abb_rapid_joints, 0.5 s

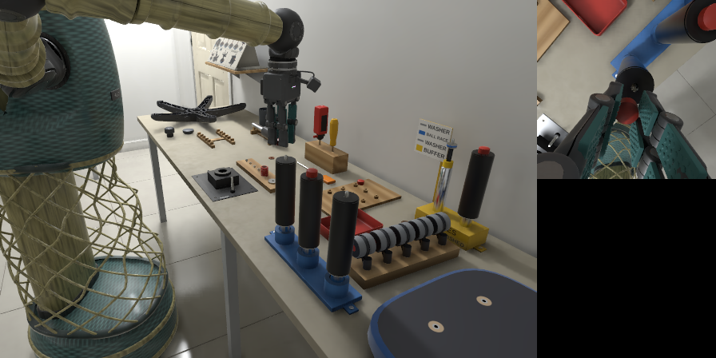R joints 123 52 55 104 108 79 73, 734 -310 293, 0 0 -100, -49 -87 0, 20. Torso joints 599. Base. Camera 755 -1142 561, -6 91 -42, 100 6 0
MoveAbsJ [123.2,52.0,55.4,103.7,108.0,78.6,73.1], vmax, fine, tool0;
g_MoveTo 19.8;
Set_torso [599.5];
Set_base [0.0,0.0,0.0];

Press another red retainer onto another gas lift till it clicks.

MoveAbsJ [121.7,52.0,54.6,102.0,107.2,77.4,71.5], vmax, fine, tool0;
g_MoveTo 0.3;
